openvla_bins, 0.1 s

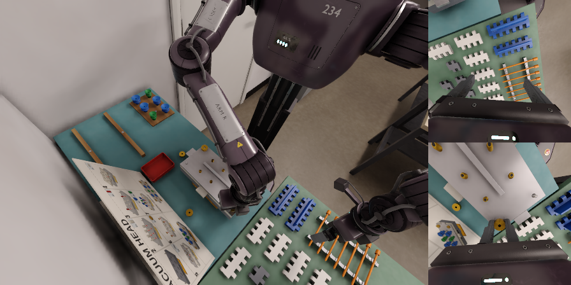R 62 210 631, -9 55 83, 98 -9 17, 23. L 331 245 547, -10 55 83, 92 -28 29, 110. Base. Camera 740, 9 -55 -83

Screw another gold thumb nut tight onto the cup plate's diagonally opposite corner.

128 128 128 124 150 161 35 128 128 128 128 128 128 255 128 128 128
